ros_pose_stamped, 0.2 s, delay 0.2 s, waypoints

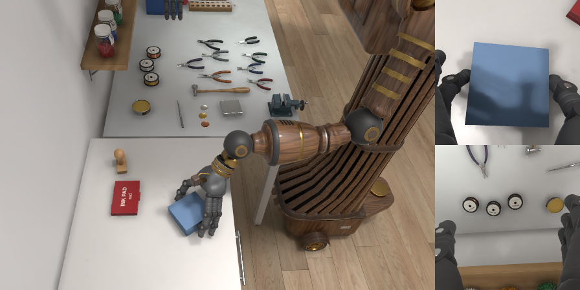R 700 -236 1114, 0 0 -100, 0 100 0, 126, tips 0 -75 145, 23 74 147, 0 74 147, -23 74 147. L 650 486 898, 52 36 -77, 54 -84 -3, 90, tips 0 58 145, 23 -78 145, 0 -50 147, -23 -78 145. Camera 670 1008 1782, -9 -65 -75, -100 7 7
right_pose: {position: {x: 0.6997, y: -0.2362, z: 1.1137}, orientation: {x: 0.000, y: -1.000, z: 0.000, w: 0.001}}
right_gripper: {position: 0.1261}
right_thumb: {thumb_x: 0.0000, thumb_y: -0.0753, thumb_z: 0.1451}
right_index: {index_x: 0.0230, index_y: 0.0736, index_z: 0.1467}
right_middle: {middle_x: 0.0000, middle_y: 0.0736, middle_z: 0.1467}
right_ring: {ring_x: -0.0230, ring_y: 0.0736, ring_z: 0.1467}
left_pose: {position: {x: 0.6496, y: 0.4857, z: 0.8975}, orientation: {x: -0.904, y: -0.263, z: -0.318, w: 0.109}}
left_gripper: {position: 0.0901}
left_thumb: {thumb_x: 0.0000, thumb_y: 0.0579, thumb_z: 0.1448}
left_index: {index_x: 0.0230, index_y: -0.0779, index_z: 0.1448}
left_middle: {middle_x: 0.0000, middle_y: -0.0499, middle_z: 0.1466}
left_ring: {ring_x: -0.0230, ring_y: -0.0777, ring_z: 0.1452}

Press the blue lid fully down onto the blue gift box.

right_pose: {position: {x: 0.6991, y: -0.2371, z: 1.1145}, orientation: {x: 0.000, y: -1.000, z: 0.000, w: 0.000}}
left_pose: {position: {x: 0.6457, y: 0.4811, z: 0.9135}, orientation: {x: -0.905, y: -0.262, z: -0.318, w: 0.109}}
left_gripper: {position: 0.0930}
left_thumb: {thumb_x: 0.0000, thumb_y: 0.0593, thumb_z: 0.1449}
left_index: {index_x: 0.0230, index_y: -0.0776, index_z: 0.1450}
left_middle: {middle_x: 0.0000, middle_y: -0.0509, middle_z: 0.1466}
left_ring: {ring_x: -0.0230, ring_y: -0.0774, ring_z: 0.1454}
